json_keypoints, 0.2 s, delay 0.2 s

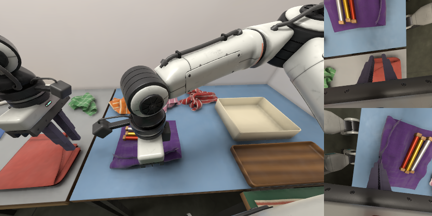R 320 -39 68, 7 -2 -100, 99 -13 7, 2. L 414 194 108, 0 0 -100, -98 20 0, 24. Base. Head -15 42. Camera 151 -22 427, 72 -19 -67, -26 -97 0
{"right": {"points": [312.0, -36.9, 187.7, 309.3, -37.7, 67.3, 330.8, -40.5, 68.8]}, "left": {"points": [414.8, 193.7, 228.1, 392.8, 198.0, 108.2, 436.0, 189.2, 108.0]}, "base": [0.0, 0.0, 0.000], "head": [-0.263, 0.732]}

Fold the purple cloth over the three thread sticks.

{"right": {"points": [265.7, -25.0, 166.8, 269.2, -26.6, 46.3, 292.1, -30.7, 49.3]}, "left": {"points": [415.0, 193.6, 228.2, 393.0, 197.8, 108.3, 436.2, 189.0, 108.2]}, "head": [-0.264, 0.732]}
